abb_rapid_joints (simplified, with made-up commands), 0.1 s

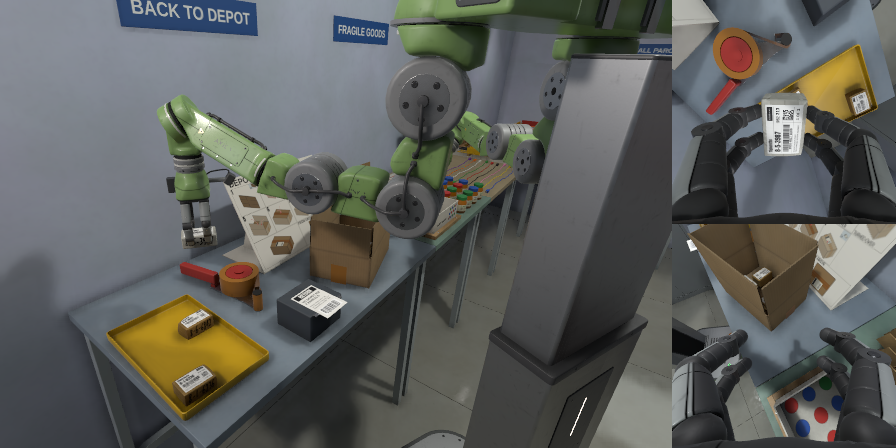R joints 26 21 60 14 98 -140 42, 580 -259 225, 6 71 -70, 100 -9 0, 80, tips 19 -48 147, 18 48 147, -18 48 147, -18 -48 146. L joints 39 3 77 32 62 -150 12, 454 495 237, 0 -1 -100, -98 19 0, 44, tips 18 30 146, 18 -30 146, -18 -30 146, -18 30 146. Torso joints 775. Base. Camera -355 609 614, 79 -46 -41, -49 -87 3
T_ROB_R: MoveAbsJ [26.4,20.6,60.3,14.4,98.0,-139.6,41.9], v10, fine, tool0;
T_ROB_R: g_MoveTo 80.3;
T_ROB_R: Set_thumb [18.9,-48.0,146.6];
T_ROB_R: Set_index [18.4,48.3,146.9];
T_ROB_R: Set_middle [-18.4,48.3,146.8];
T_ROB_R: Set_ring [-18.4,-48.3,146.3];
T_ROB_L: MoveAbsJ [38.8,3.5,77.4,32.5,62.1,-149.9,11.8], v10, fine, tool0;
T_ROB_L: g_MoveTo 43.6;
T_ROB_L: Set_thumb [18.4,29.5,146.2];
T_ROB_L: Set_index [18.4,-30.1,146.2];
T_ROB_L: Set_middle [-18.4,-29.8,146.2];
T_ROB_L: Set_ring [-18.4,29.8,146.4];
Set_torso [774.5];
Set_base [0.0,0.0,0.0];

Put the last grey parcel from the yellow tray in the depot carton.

T_ROB_R: g_MoveTo 79.9;
T_ROB_R: Set_thumb [18.2,-47.8,146.8];
T_ROB_R: Set_index [18.4,48.2,147.0];
T_ROB_R: Set_middle [-18.4,48.0,146.9];
T_ROB_R: Set_ring [-18.4,-48.1,146.9];
T_ROB_L: MoveAbsJ [32.4,1.4,84.1,29.1,66.5,-154.5,9.7], v400, fine, tool0;
T_ROB_L: g_MoveTo 28.6;
T_ROB_L: Set_thumb [18.4,20.7,144.2];
T_ROB_L: Set_index [18.4,-16.6,142.9];
T_ROB_L: Set_middle [-18.4,-16.4,142.9];
T_ROB_L: Set_ring [-18.4,16.9,143.5];
